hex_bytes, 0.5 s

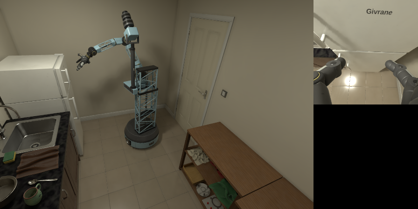R -949 699 1890, -66 70 -26, -36 0 93, 92, tips 0 -59 176, 30 125 157, 0 56 178, -30 125 157. Base. Camera 1261, 4 53 85, 100 -7 0

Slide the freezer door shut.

done
